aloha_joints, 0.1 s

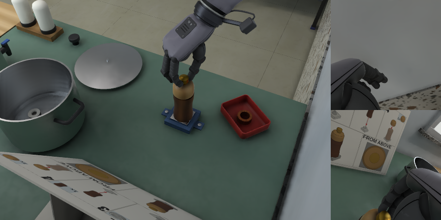R joints 12 -4 68 -25 -111 144, 371 -321 154, 0 -1 -100, -82 -58 0, 14, tips 15 32 124, 22 61 125, 5 60 125, -12 43 56, -28 40 51. L joints 35 -17 46 157 46 -164, 637 -18 204, 0 0 -100, -100 0 0, 96, tips 15 12 123, 26 -105 124, 5 -106 125, -16 -106 122, -40 -102 103. Torso joints 693. Base. Camera 411 -810 644, -11 62 -78, 99 15 -2
[0.603, -0.290, 0.805, 2.732, 0.803, -2.861, 1.00, 0.015, 0.012, 0.123, 0.026, -0.105, 0.124, 0.005, -0.106, 0.125, -0.016, -0.106, 0.122, -0.040, -0.102, 0.103, 0.214, -0.070, 1.193, -0.441, -1.942, 2.514, 0.14, 0.015, 0.032, 0.124, 0.022, 0.061, 0.125, 0.005, 0.060, 0.125, -0.012, 0.043, 0.056, -0.028, 0.040, 0.051, 0.693, 0.000, 0.000, 0.000]

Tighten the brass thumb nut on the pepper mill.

[0.603, -0.290, 0.805, 2.732, 0.803, -2.861, 1.00, 0.015, 0.012, 0.123, 0.026, -0.105, 0.124, 0.005, -0.106, 0.125, -0.016, -0.106, 0.122, -0.040, -0.102, 0.103, 0.210, -0.071, 1.197, -0.448, -1.938, 2.501, 0.00, 0.015, 0.034, 0.124, 0.022, 0.060, 0.124, 0.005, 0.060, 0.125, -0.012, 0.042, 0.056, -0.028, 0.040, 0.051, 0.693, 0.000, 0.000, 0.000]
